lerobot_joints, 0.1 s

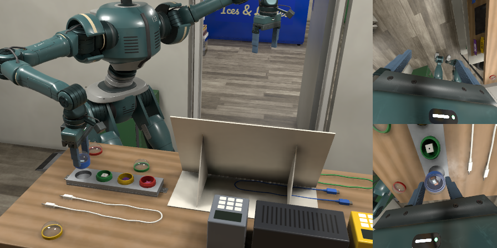R joints 78 80 -85 94 -87 88 -20, 397 -462 865, -10 7 -99, 56 -82 -11, 51. L joints 126 45 -113 82 -66 98 -147, 500 290 1095, 0 0 -100, 0 -100 0, 110. Torso joints 349. Base. Camera 1387 -964 1492, -65 62 -43, 69 73 1
{"right_j1.pos": 77.8, "right_j2.pos": 79.5, "right_j3.pos": -85.3, "right_j4.pos": 93.7, "right_j5.pos": -87.4, "right_j6.pos": 87.5, "right_j7.pos": -20.5, "right_grip.pos": 46, "left_j1.pos": 126.3, "left_j2.pos": 45.2, "left_j3.pos": -112.9, "left_j4.pos": 81.7, "left_j5.pos": -66.1, "left_j6.pos": 97.6, "left_j7.pos": -146.9, "left_grip.pos": 100, "t1.pos": 349.5, "forward.pos": 0.0, "left.pos": 0.0, "turn_left.pos": 0.0}

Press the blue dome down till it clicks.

{"right_j1.pos": 77.8, "right_j2.pos": 79.5, "right_j3.pos": -85.3, "right_j4.pos": 93.5, "right_j5.pos": -87.3, "right_j6.pos": 87.6, "right_j7.pos": -20.5, "right_grip.pos": 44, "left_j1.pos": 126.2, "left_j2.pos": 45.2, "left_j3.pos": -112.9, "left_j4.pos": 81.7, "left_j5.pos": -66.1, "left_j6.pos": 97.6, "left_j7.pos": -146.9, "left_grip.pos": 100, "t1.pos": 349.5, "forward.pos": 0.3, "left.pos": 0.0, "turn_left.pos": 0.0}
